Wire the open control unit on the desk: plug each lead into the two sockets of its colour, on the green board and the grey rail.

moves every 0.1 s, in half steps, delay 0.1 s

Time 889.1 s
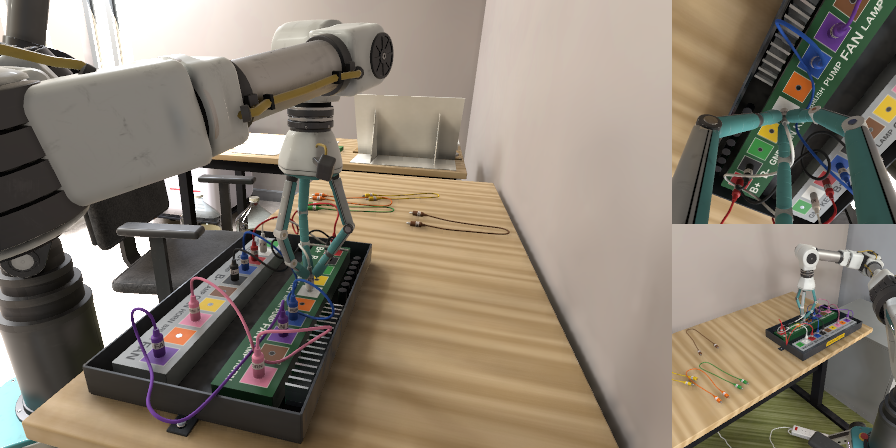C521 R494569381500600500403500524006t500491700i508505699m492505699e451514307

R502522501
R504524501m502499501
R504524501
R502526501
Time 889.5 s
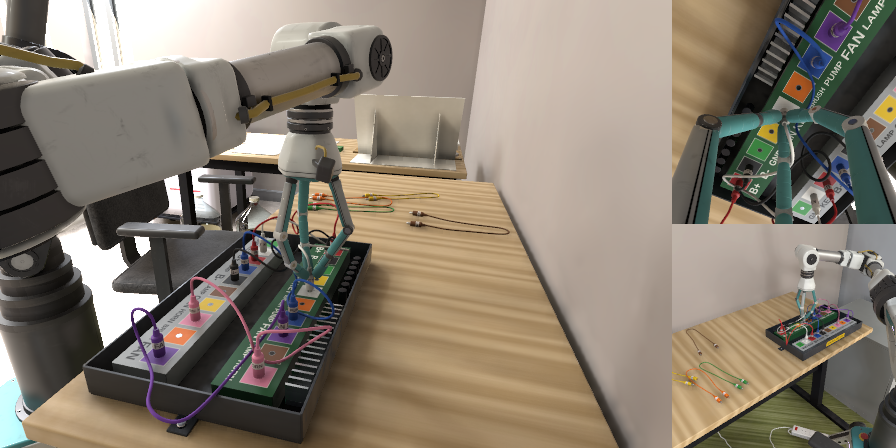C521 R494570381500600500403500524006t500490700i508505699m492504699e451514307

R502522501
R499518502m505498499
R501512503t500503499i496497498m506498498
Ri495497498m507497498
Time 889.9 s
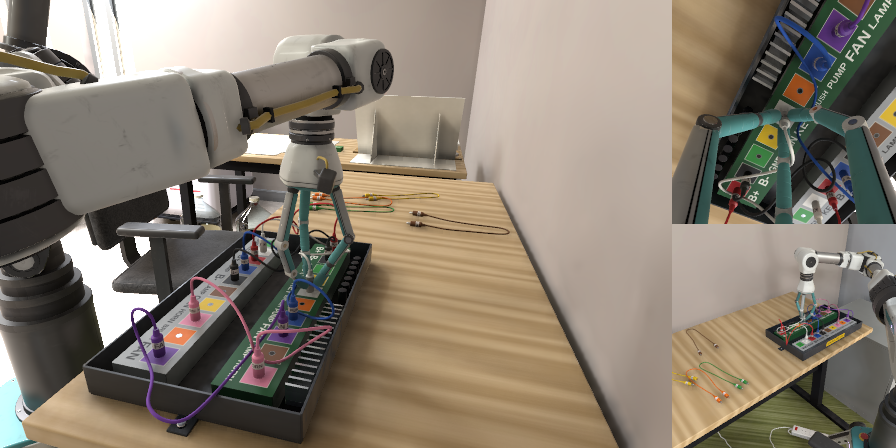C521 R494573381499600500403499524010t500490700i510506701m489506701e451515307

R501506503m507497497
Rt500503499m507497497
Ri494496498m508497497
Rt500504499m508496497
Rt500500499i496498498m506498497
R501502503t500494499i502501498m501501497
R501500503t500493499i503501498m500501497
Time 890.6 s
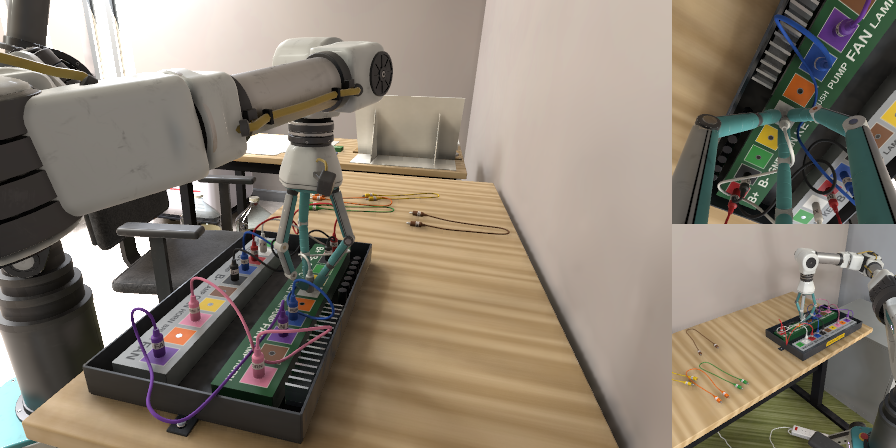C521 R494573381500600500403500524010t500489699i510506700m490506700e451515307

R501498503t500494500i503502498m499502498
R499494502i503502500m499501499
R499488502i503502501m498501500
R501480504500498500500i502501502m498501501
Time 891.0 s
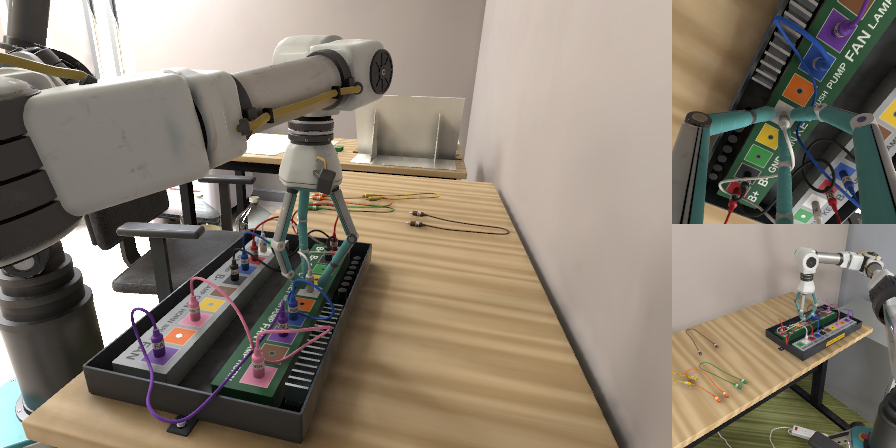C521 R494573381500600500403500524019t500482699i513508698m488508697e451515307

R502464511499492502500m497501501
R505446523501484504500
R508434545501466509500m498501501
R509432565500448511500
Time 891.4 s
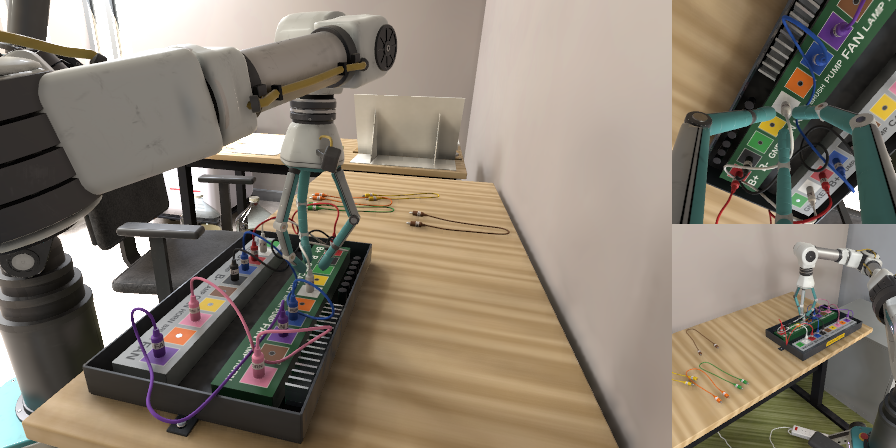C521 R494565383498600500402498517021t500482699i515509700m486508698e453513308

R511448584504430514500
R512468599507420517500e566440559
R512490606510414518500e565444567
R513504608512412519500
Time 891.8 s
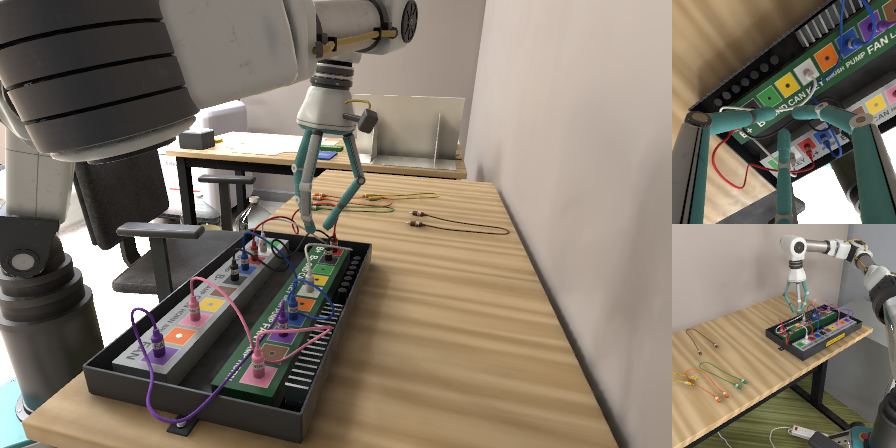C521 R496556398489599500404489474022t500482699i515509700m485509699e466501318

R513514608515410518500
R513516608519410519500
R513516608521412518500
R512516610525412519500e553488586
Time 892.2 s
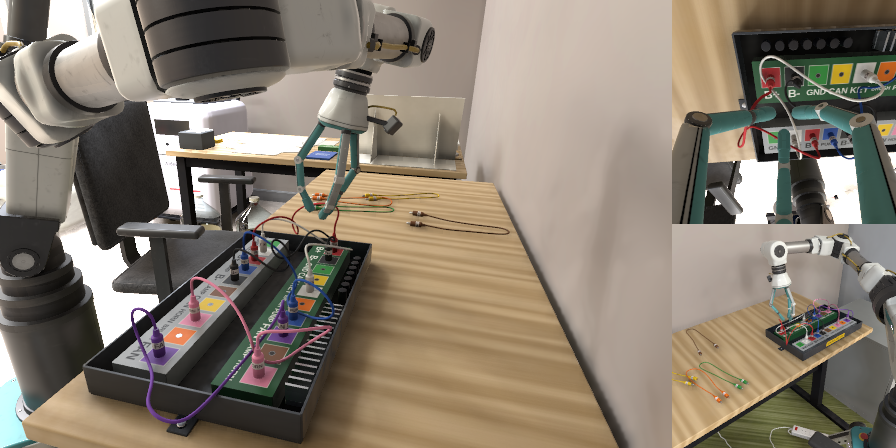C521 R497557417477597499435484426022t500482699i515509700m485509699e480493335

R513516608528412518500
R513516608529414519500t500500501
R513516608531416519500
R513516608536416519500
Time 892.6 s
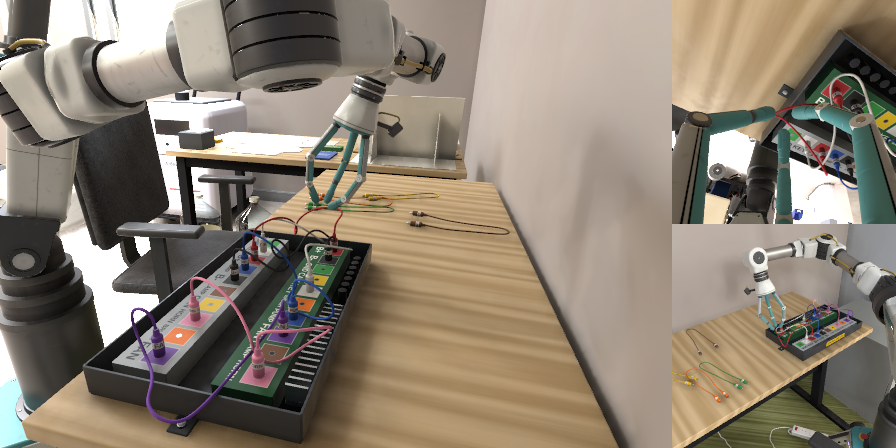C521 R498559437465594499485494401022t500482700i515509700m485509699e491492354

R512516610538416519500
R511518608540418518500e528530597
R511518610542420519500e522532601
R513518608547420518500e517536603
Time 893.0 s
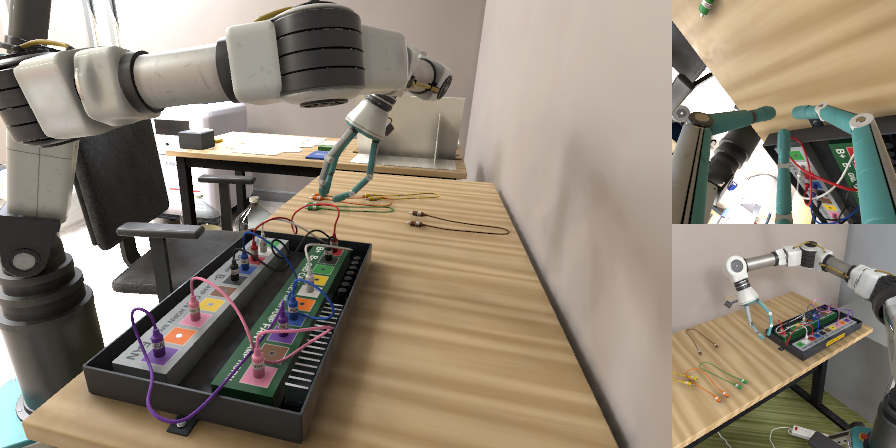C521 R500562456454589499536518408022t500482700i515509700m485509699e498497374

R513518608548422519500
R511520608548424519500
R512526606551426518500
R511532603551430518500
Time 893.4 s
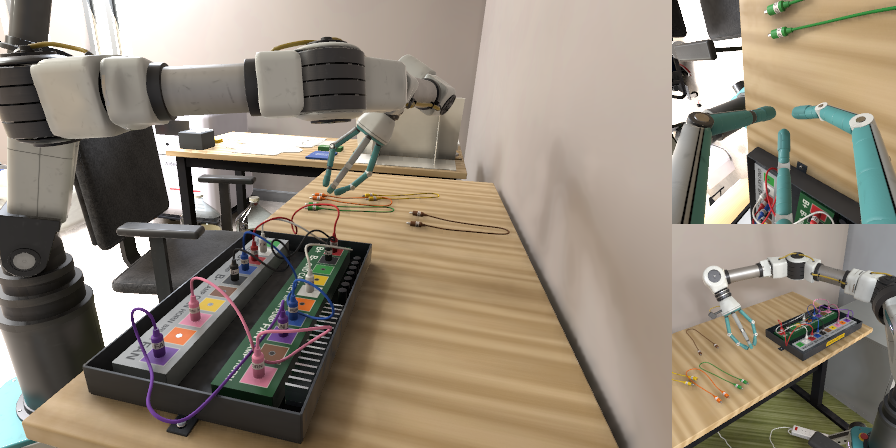C521 R501564476443582499569547445022t500482700i515509700m485509699e500505396

R510538592548438515500
R510540580542448513500
R509532560533462509500
R507524541521474505500
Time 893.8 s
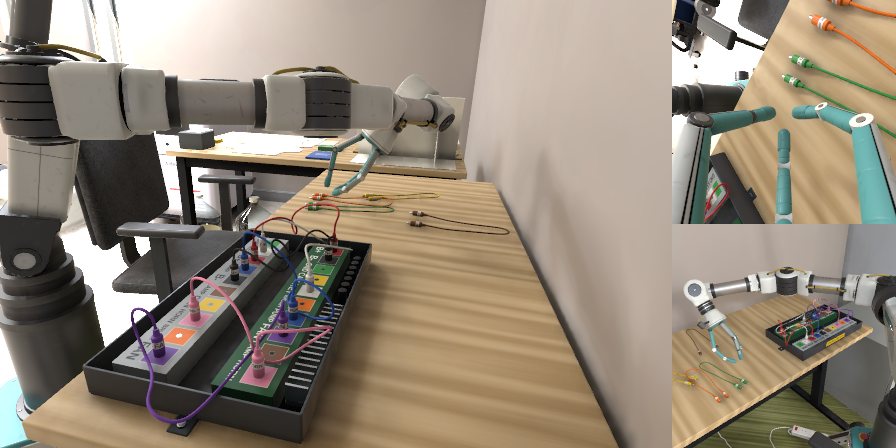C521 R502570491435576500576564489022t500482700i515509700m485509699e496514419

R505514523512486502500
hold
hold
hold
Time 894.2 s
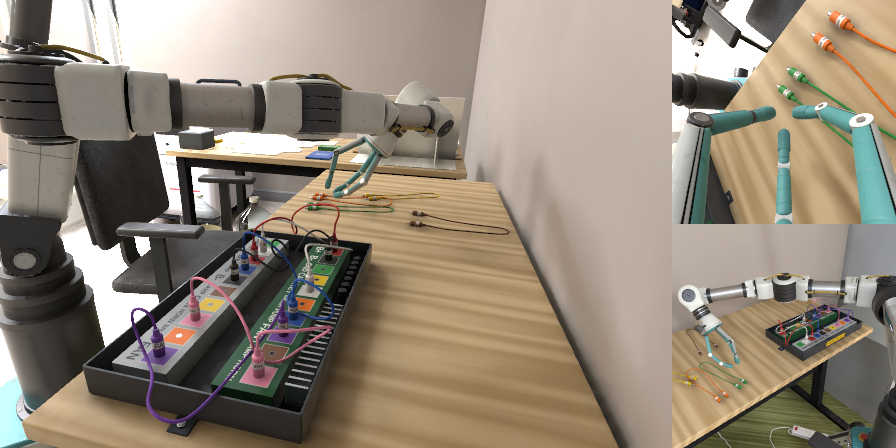C521 R502571495434575500575566501022t500482700i515509700m485509699e493517428

R496508505
R487512506
R473520512
R462528517
R455538518
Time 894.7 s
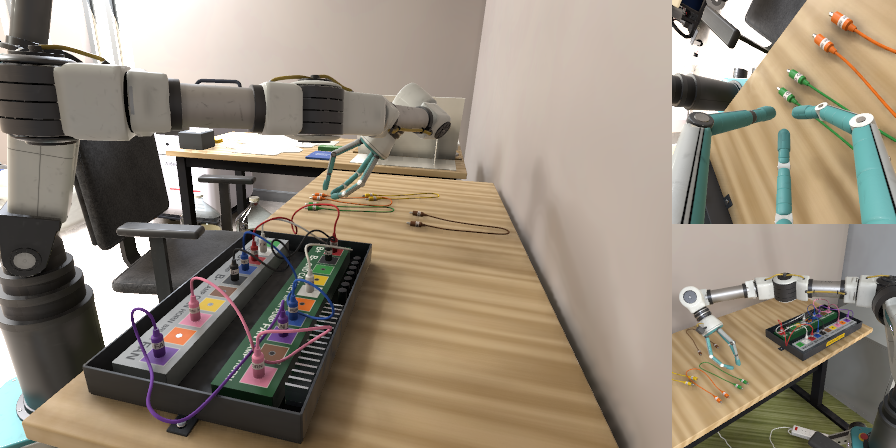C521 R500573496434575500575566501022t500482700i515509700m485509699e494518426

R454542516
R462540512
R471534509
R483528507500500500500
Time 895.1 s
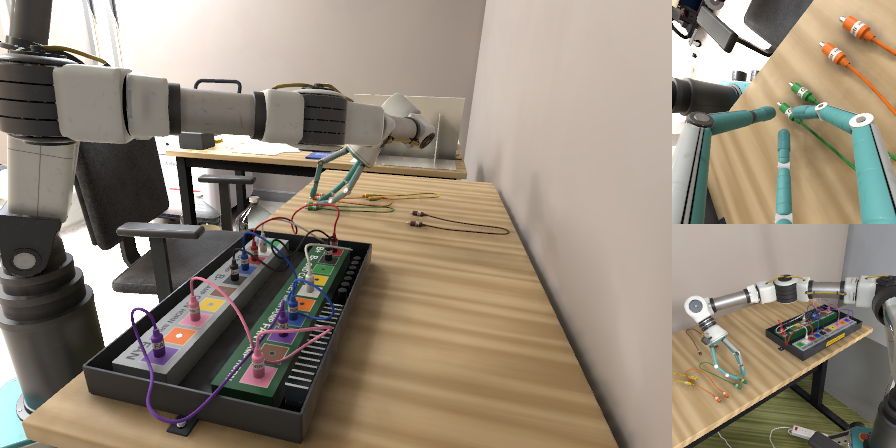C521 R492579498434575499575566501022t500482700i515509700m485509699e495521423

R492520504
R497514503
R501512503t500504500i497498500m502499501
R501512503t500506500i495497500m503498501
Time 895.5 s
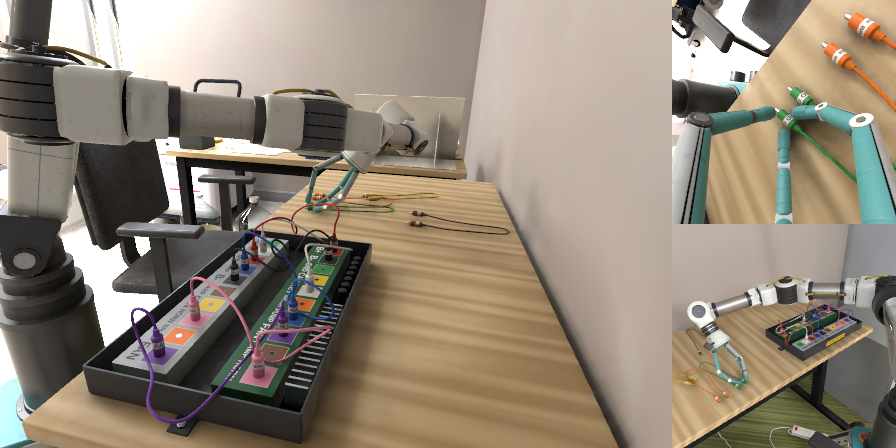C521 R489583499434576499576566501022t500482700i515509700m485509699e495523422

R501512503t500506500i495498500m504498500
Rt500502499i498499499
Rt500505498i493497498m507498498
R501504504t500506498m508498498
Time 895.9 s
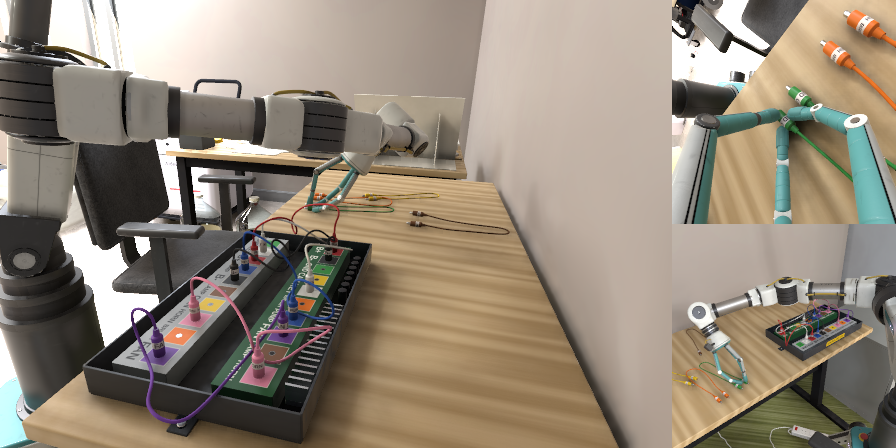C521 R490584499434575500575566501012t500488700i511505699m487505699e495524422

R501496504i493498498
R501488503t500504499
R500480500t500502499i493498497m507497497
R500468494i492498497m508497497e509474474
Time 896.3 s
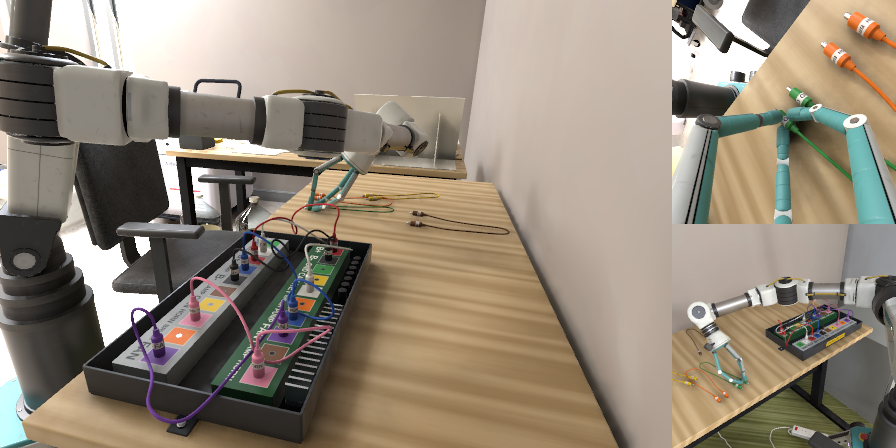C521 R489583499434575499575566501008t500492698i510504699m488505699e495523422

R498456482501502503500e514470458
R493444459500506506500m507498498
R487442434501508509500
R482450411502510513500
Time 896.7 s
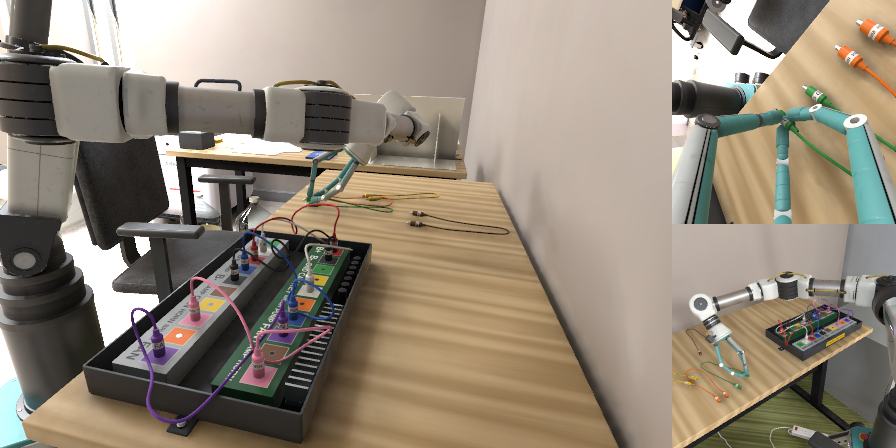C521 R489575495434575501575566500008t500492698i510504699m488505699e497519416

R478464393503512516500m508498497
R474480381502514518500i492499497
R473492376500514517500m508499497e495510339
R471498376500514517500i492499498m508499498e483510342
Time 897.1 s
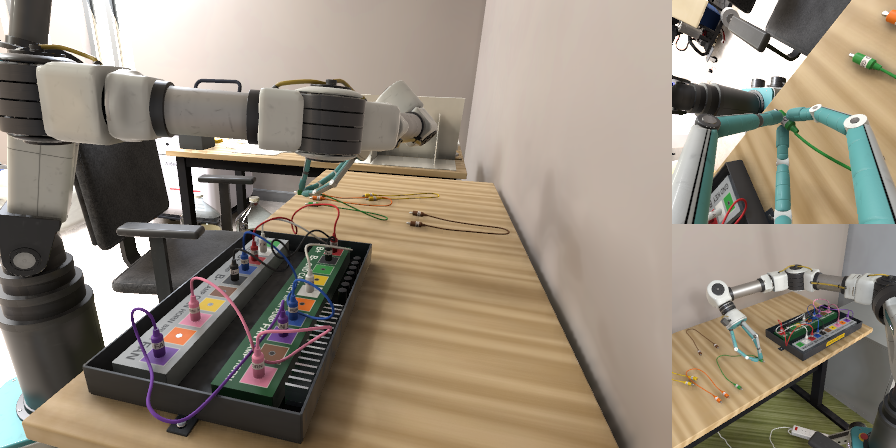C521 R484567477428569507569572496008t500492698i510504699m488505699e500519391

R471504376500514519500t500500501e473512347
R471506376502514520500i492499498e462516353
R472508380502512520500e454512363
R476512394500510517500t500500499
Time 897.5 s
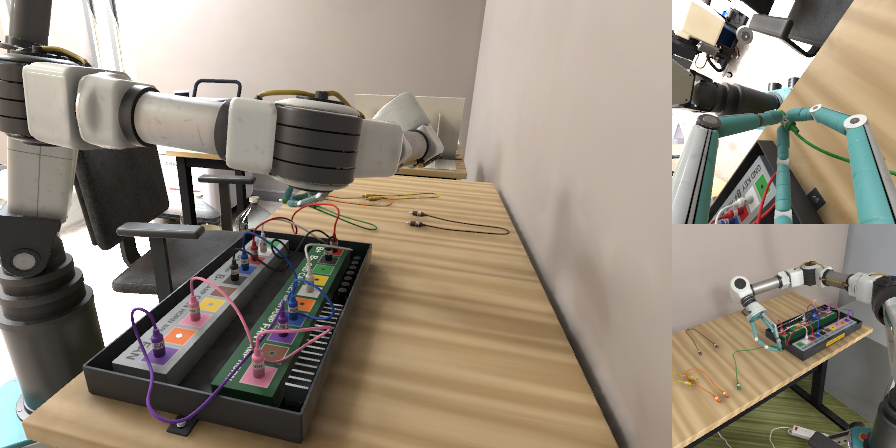C521 R478566454422561515560579490009t500492699i510505699m488505699e496521364

R479516414499508515500t500503499i493497498m508497498
R487516440499506510500m507497498
R492514463t500503499m508497498
R497518484
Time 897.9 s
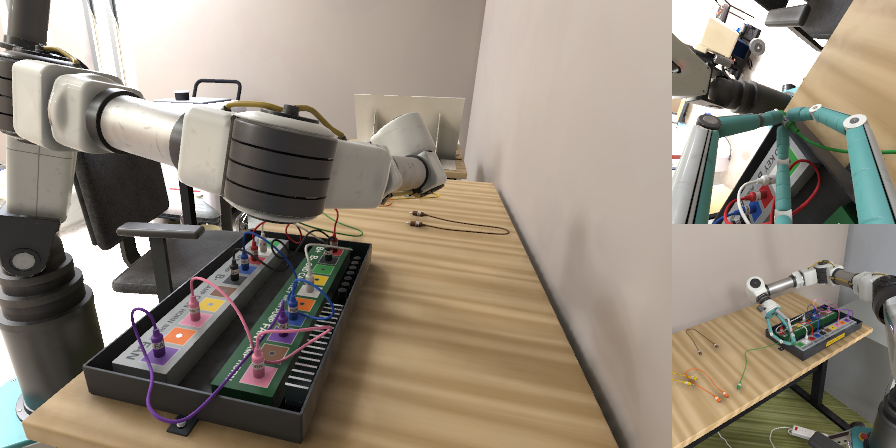C521 R474567438418554520552584487008t500493699i510504699m489505699e489523347

R499526496499498502500i494498498m506498498
R502530501t500501500i495499498m505498498
R501528503t500500501
R501524503t500498501i496500499m504499499
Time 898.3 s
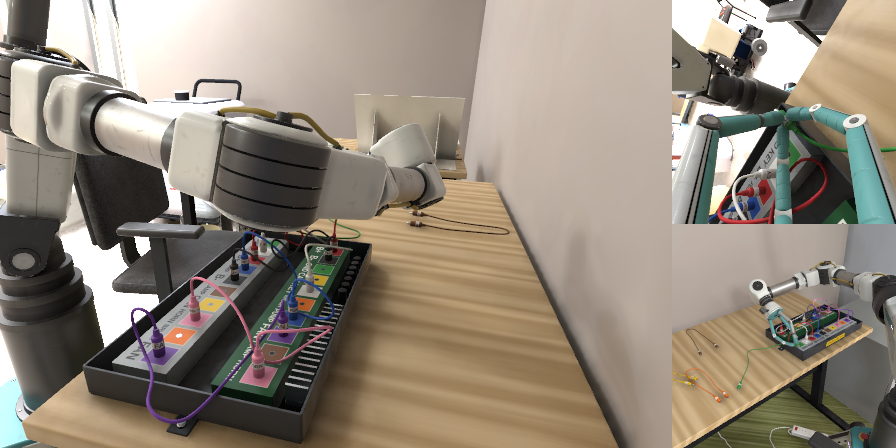C521 R473571435417553520551585487008t500493698i510504699m489505699e488524346

R501522503t500496501i499501500m502501500
R503518503t500494501i501502500m500502500
R501516503i501503500
hold
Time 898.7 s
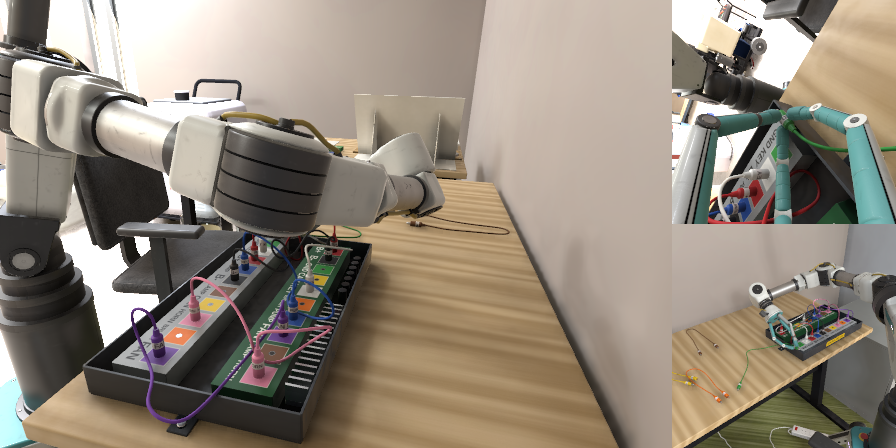C521 R473574435417553520551585487012t500489699i511505699m488505700e488526346

hold
Ri498499500m502500500
Rt500501499i496497500m504499500
R501504503
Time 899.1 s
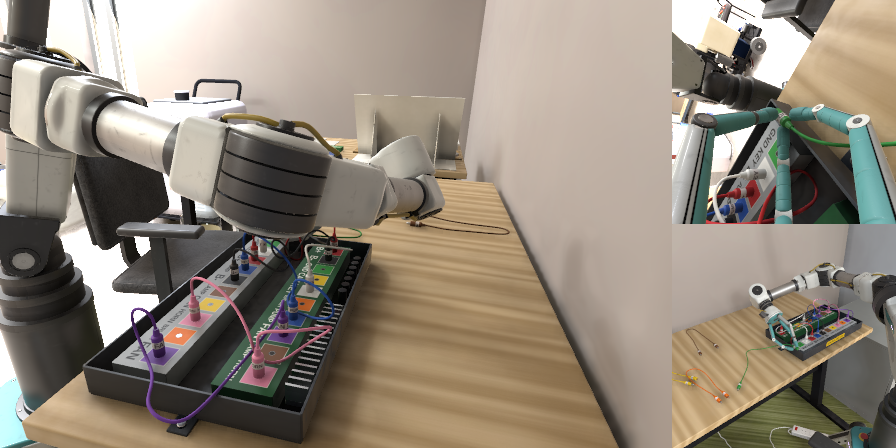C521 R473575435417553520551585487014t500486700i512507699m489506699e488526346

Rt500502499i499499499m501500500
Rt500507498i494497497m506497497
Rt500508498i493496497m507497497
hold
hold
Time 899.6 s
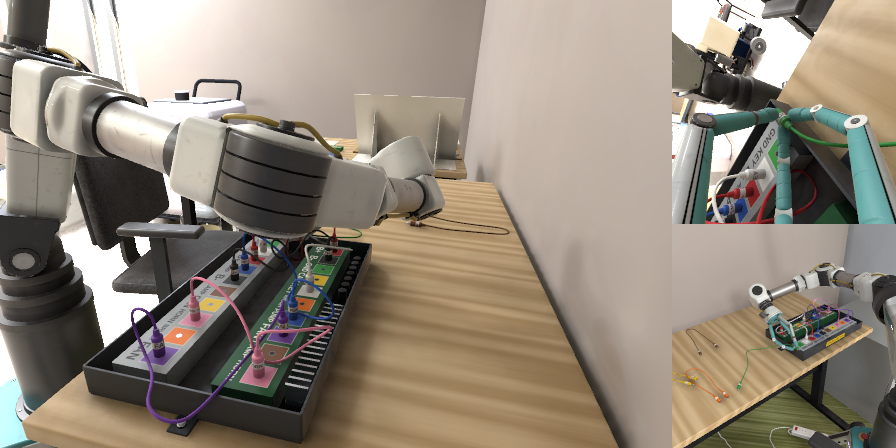C521 R473575435417553520551585487011t500486699i510506699m491505699e488526346

hold
hold
R501494503t500510497i488493495m511493496
R501484503498502499500t500516494i480489491m519489491
R499462502493504495500t500518493i478487490m521488490
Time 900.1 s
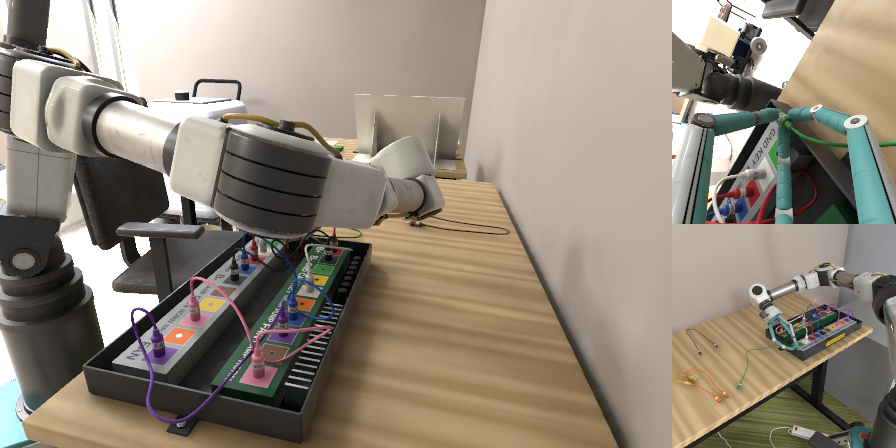C521 R473575435417553520551585487010t500487699i510506699m491505699e488526346

R498442499484506490500e496460482
R497424497469510479500e498440482
R496418494454516467500
R492424493441524456500
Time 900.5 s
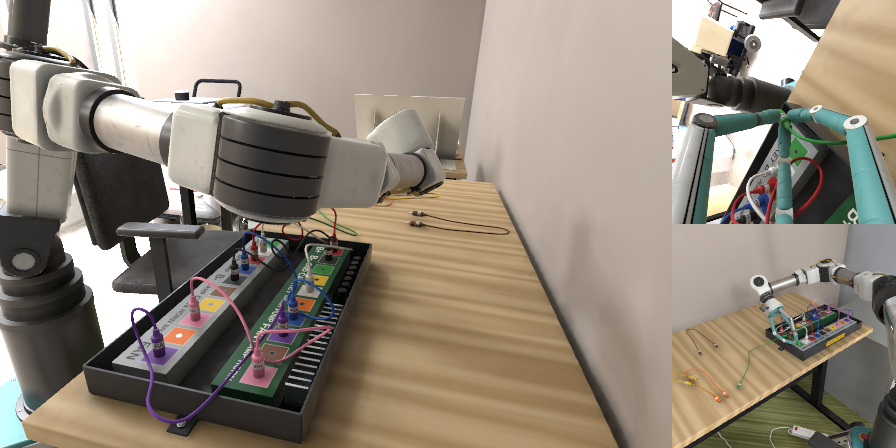C521 R473566434421559518555580478008t500489698i509505699m492505699e488520345

R490438492433532449500
R487460494433538443500
R487478494434542439500e507422523
R487492495440546435500
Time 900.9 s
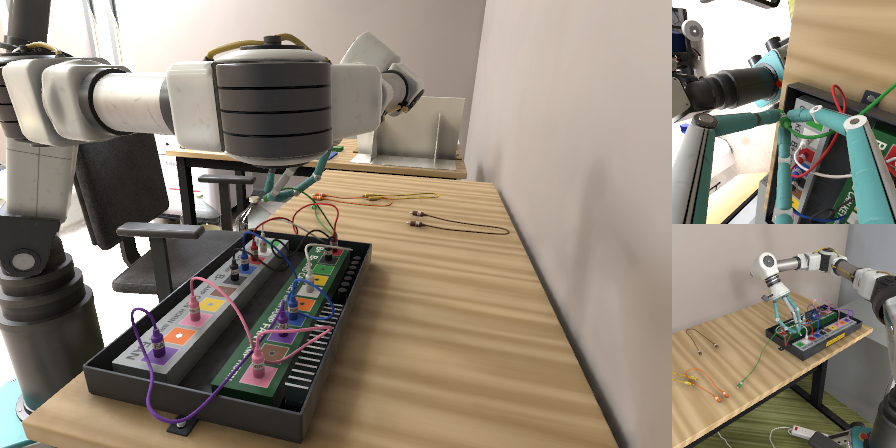C521 R473555432445584501568545442008t500489698i509505699m492505699e490507347

R487498495445546432500
R487506494452546430500
R487514489459546430500e504420556
R488528485467540438500e501426553
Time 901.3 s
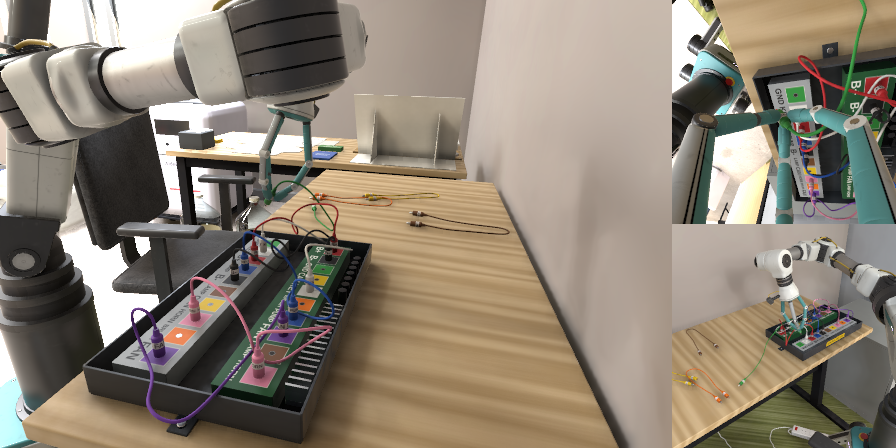C521 R473555429482596479555493417008t500489698i509505699m492505699e492494357

R490542486475532449500e497432545
R495552490486520468500e498460531
R498552493493510483500e498480518
R499542497498504493500
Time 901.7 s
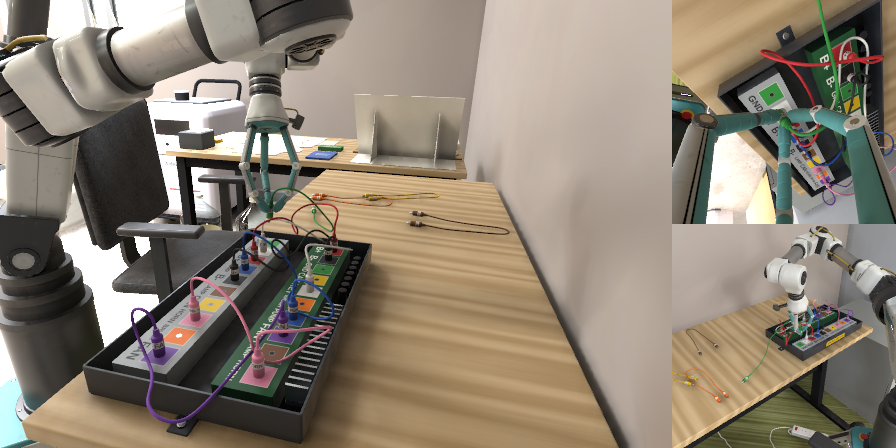C521 R473561425508593464529464411008t500489698i509505699m492505699e493482368

R500530500
R501518503
hold
hold
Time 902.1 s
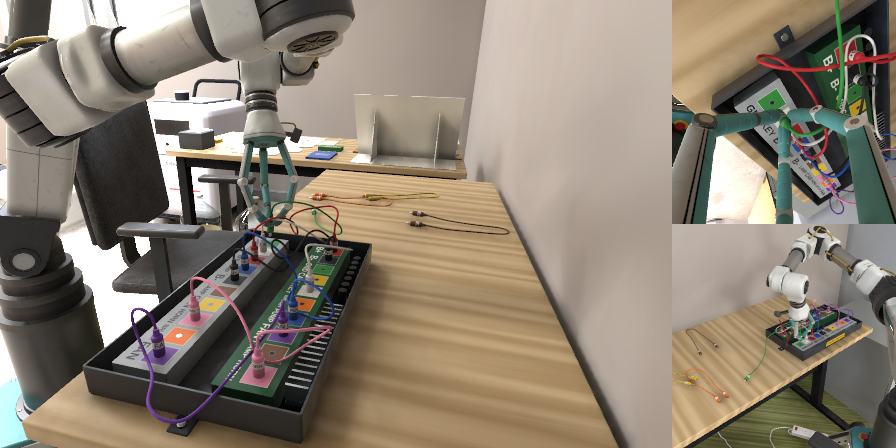C521 R473567424510592463526462411008t500489698i509505699m492505699e493482369

R499502502
hold
R499504502501500498500
R497512501506496489500
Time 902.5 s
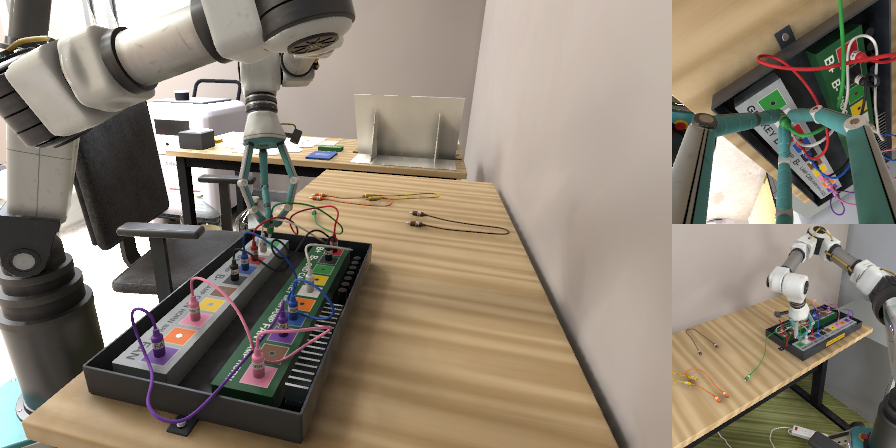C521 R473567424510593463526462411008t500489698i509505699m492505699e493482369

R493520502511492481500
R493522502508492482500
R497520503
R500516500
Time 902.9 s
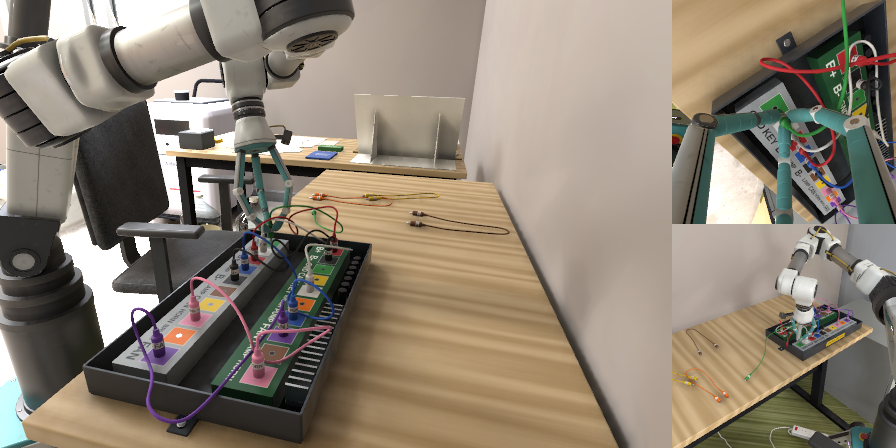C521 R472570424521593469526464410008t500489698i509505699m492505699e493482369

R501512498
R503508499
R507508505
R506508508
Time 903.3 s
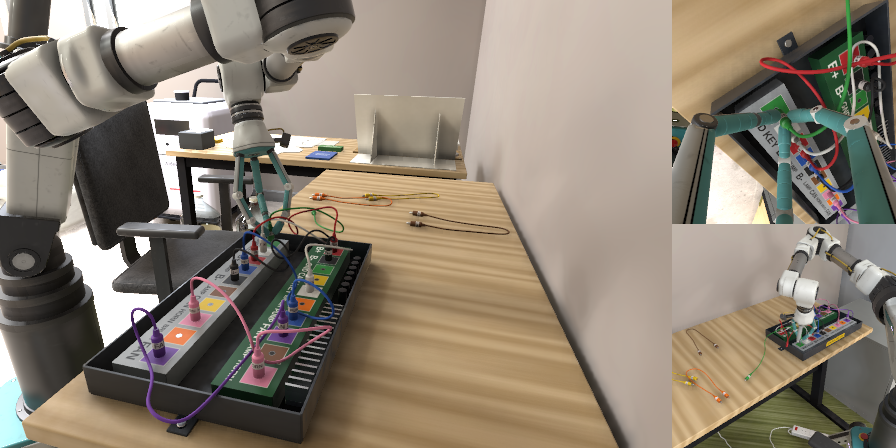C521 R472571424521593469526464410008t500490698i509506699m492506699e493483369

R501508509
R496508505
R496508501
R497508497
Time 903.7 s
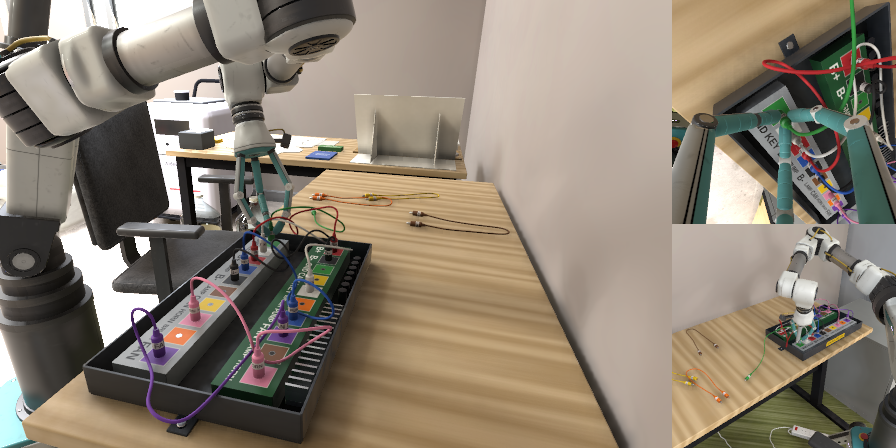C521 R472571425521593469526464410008t500490698i509506699m492506698e494483370

R501508496
R503508499
R503510503
hold
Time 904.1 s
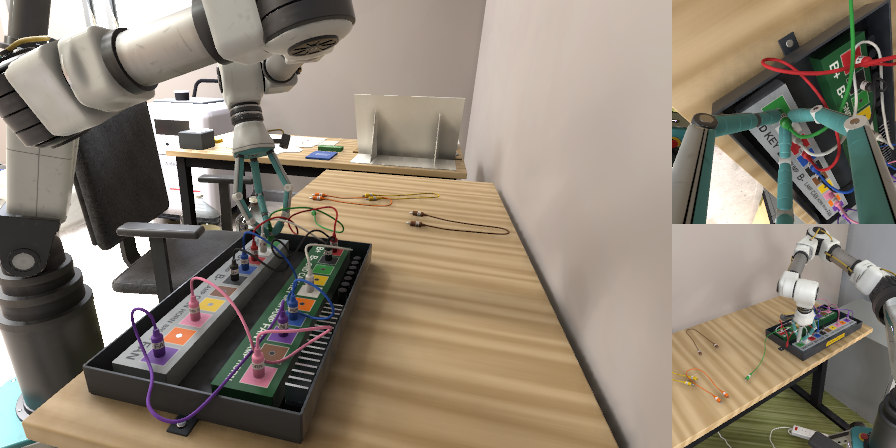C521 R472572424521593469526464410008t500490698i509506699m492506698e494483370

hold
hold
R501510503
R499510502
R499512502
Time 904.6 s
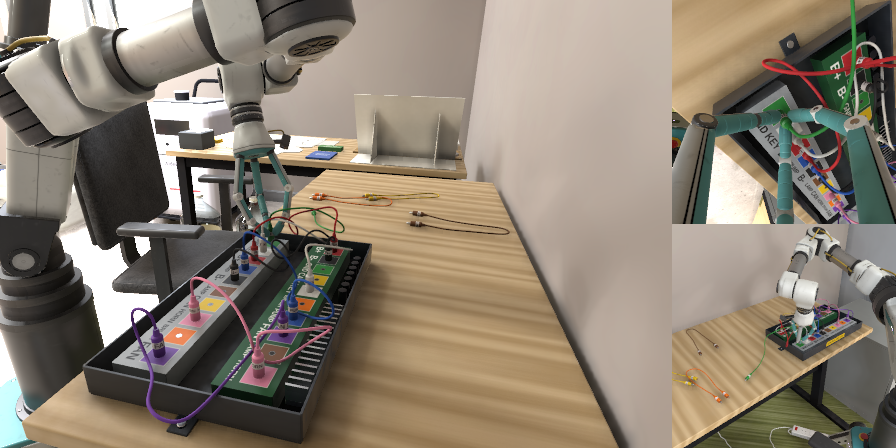C521 R472572425521593469526464410008t500490698i509506699m493506698e494483370

R502512501
R504512501
R506514502
R504516501
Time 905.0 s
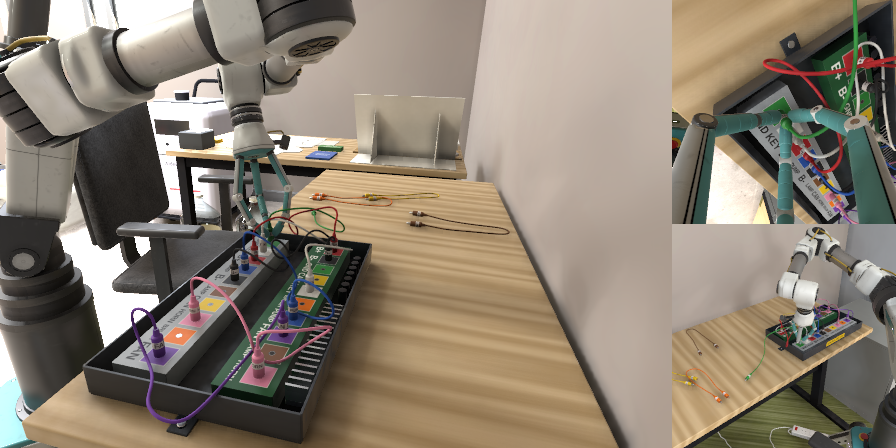C521 R472572425521593469526464410008t500490697i509506699m493507698e494483370

R501520503
hold
hold
hold
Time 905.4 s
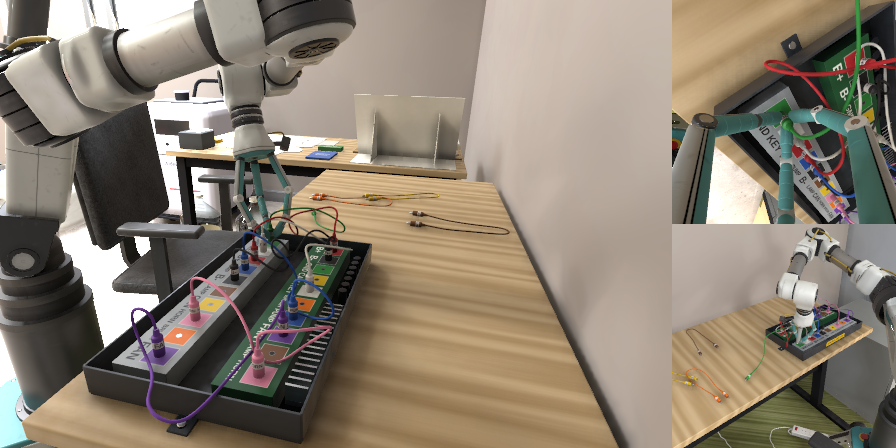C521 R472573425521593469526464410007t500491697i509507699m493508698e494484371

R502510501
R501504503t500509498i484489493m513488494
Rt500499501i496496498m502495499
R502502501501500503500t500492502i505502500m493500501
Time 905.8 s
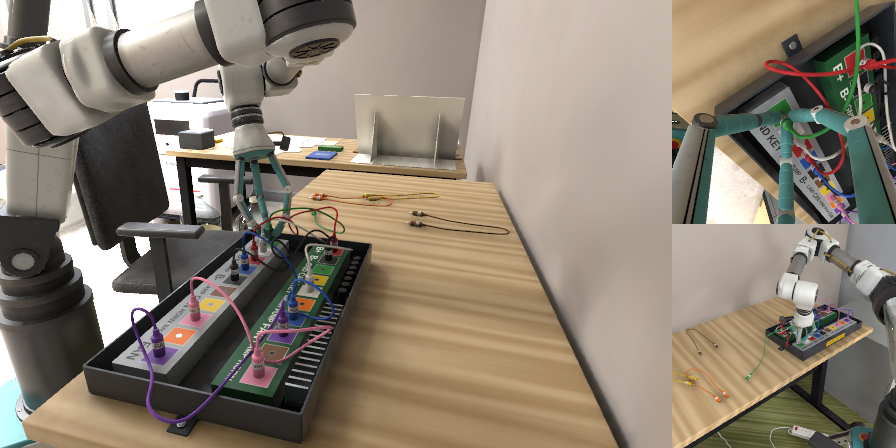C521 R472573425521593469526464410008t500491697i509506699m493508698e494484371

R503498499508502507500t500491502i506503500m491502501
R504490495519502513500t500492502i506503501m491502501e477508414
R507478492533502520500t500498501m497501501e458522360
R510470489542502525500i501500500e440540333
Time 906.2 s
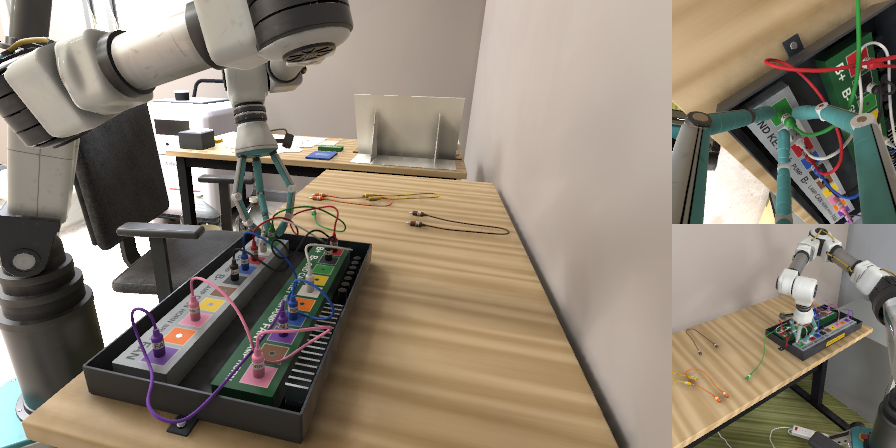C521 R472572425516596475527472408024t500481700i516509699m483509700e493485365

R510474489540502525500m501500500e436548349
R509480493531502521500
R504490499517502512500i500501500
hold
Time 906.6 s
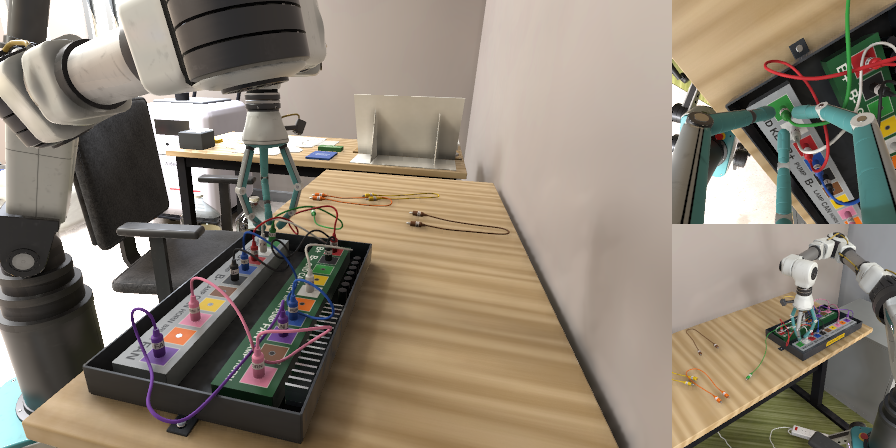C521 R473567424502600498528498404023t500482700i515508699m484509700e484492340

R501502503502500501500
hold
hold
R506504500
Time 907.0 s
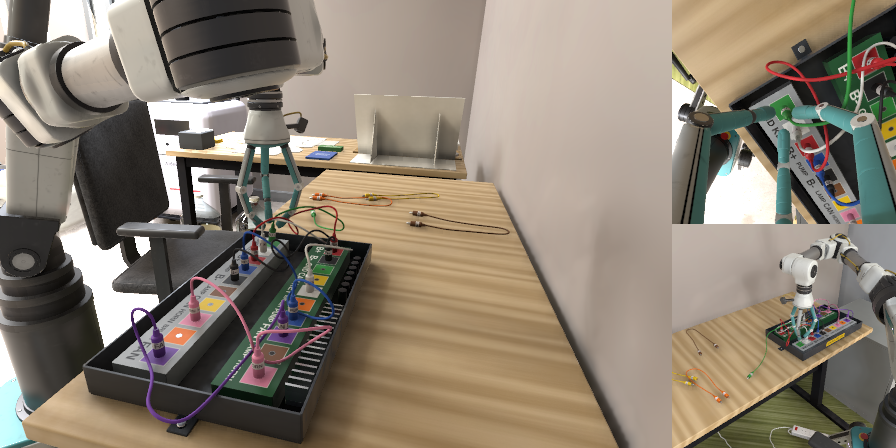C521 R473567424501600500528500404023t500482700i515509699m484509700e482493337

R509506499499500502500t500504500i498499501m503498500
R509506499t500506500i496498501m505497500
Rt500506500i496498500
Rt500505500i495497500m505497500
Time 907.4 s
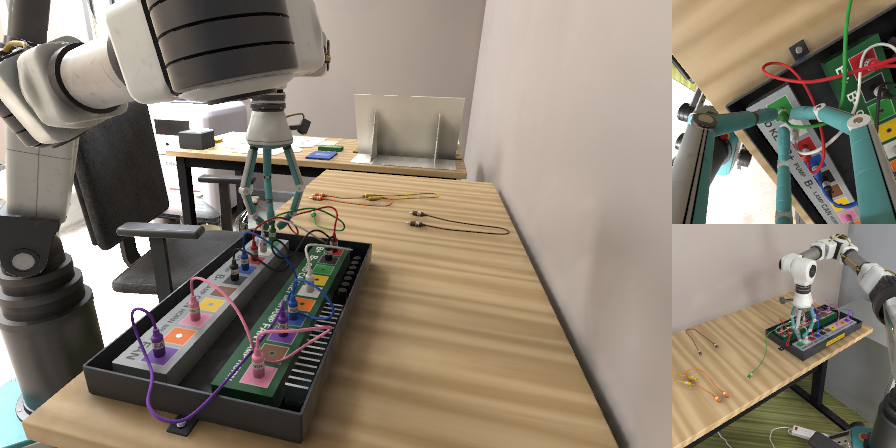C521 R474567424500600500528500404015t500487700i512507700m488507700e481494337

R501502503t500504498i495497498m504498498
Rt500508497i490494496m510495496
Rt500501500i499500500m501500500
Rt500498501m499501501
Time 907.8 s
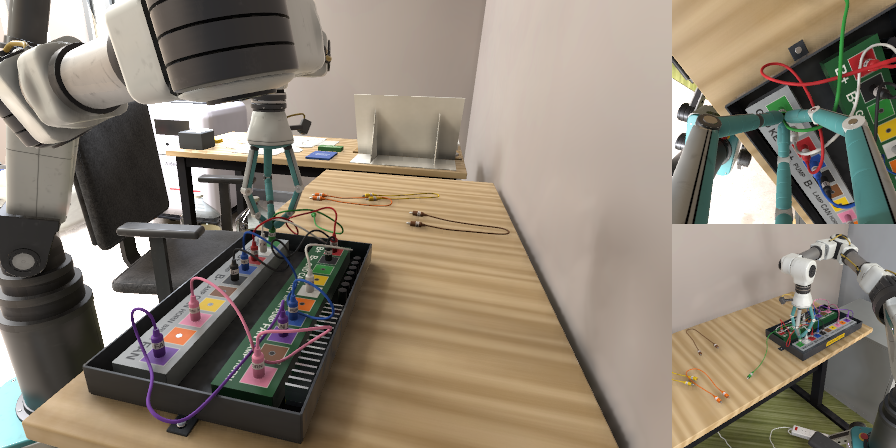C521 R474567424500600500528500404003t500493698i507504698m493504698e481494337

Rt500503499i495497498m505497498
Rt500508497i488493496m511494496
Rt500510496i487492494m513492494
Rm512493495
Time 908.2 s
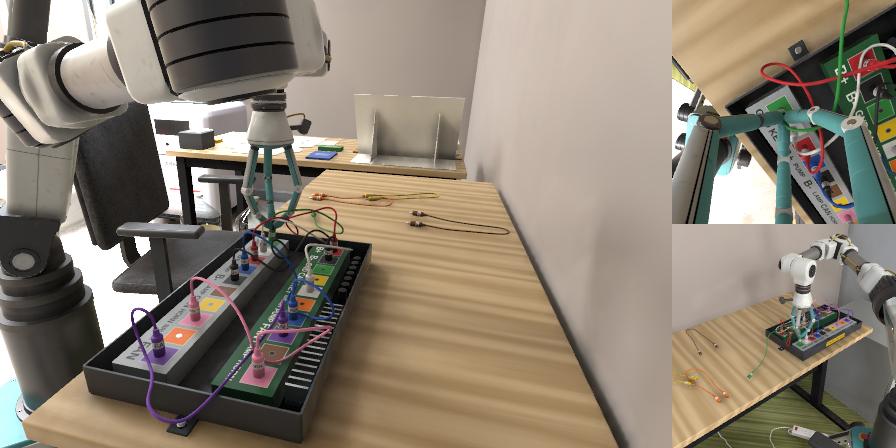C521 R474567424500600500528500404002t500493698i506503699m493504698e481494337

hold
R499506504
R496508505
R495510507
R495514507
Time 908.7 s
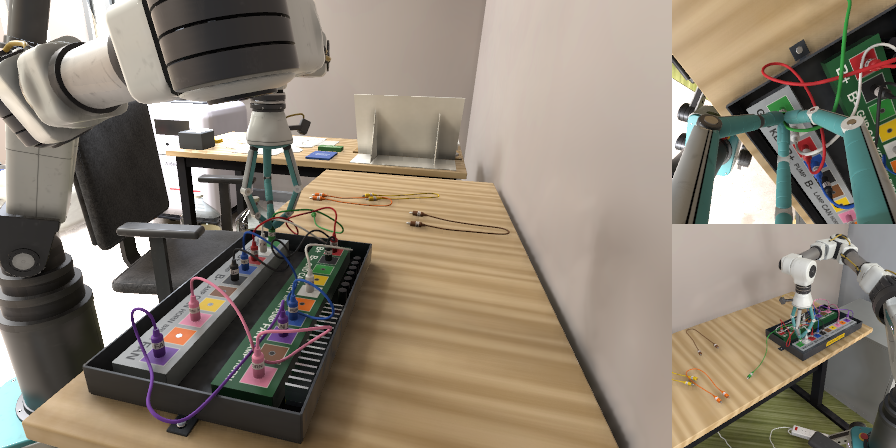C521 R473567424500600500528500404001t500493698i506503698m493504698e482494337

R496516505
R499518504
R501518503
R501520503
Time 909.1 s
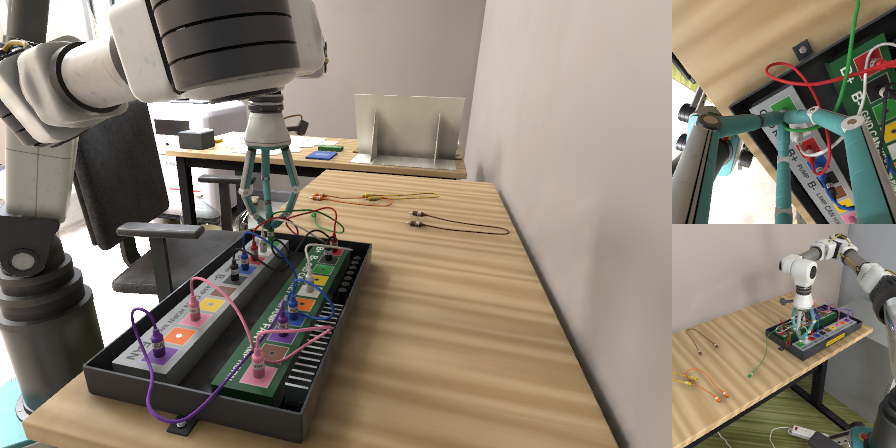C521 R473568425500600500528500404001t500493698i506503698m493503698e482494338

R501522503
R502524501
R502524501
R502526501
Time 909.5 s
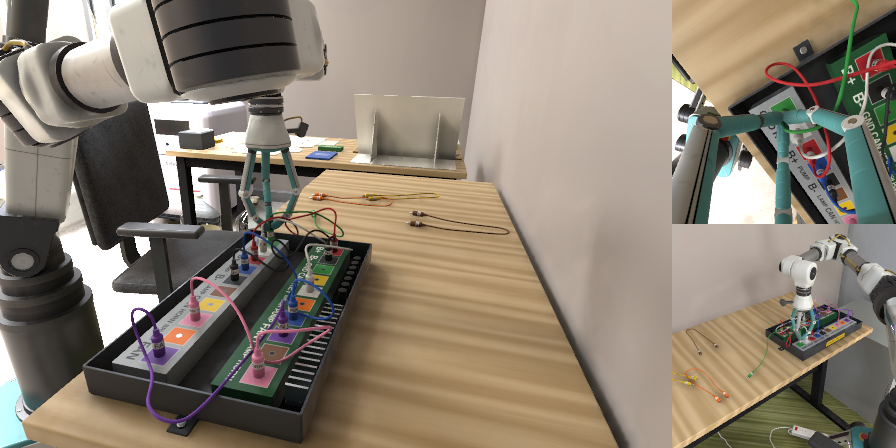C521 R473569425500600500528500404002t500493698i506502697m492503698e482494338

R501522503
R499522502
R499526502
R499528502
